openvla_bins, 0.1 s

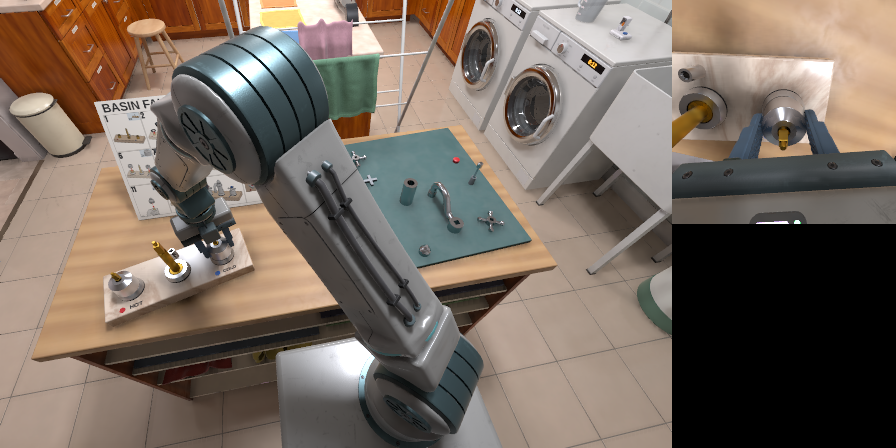R -272 53 720, 0 59 81, 84 -44 32, 46. Base. Camera 682, 0 -59 -80

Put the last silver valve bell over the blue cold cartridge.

128 128 128 129 128 128 142 128 128 128
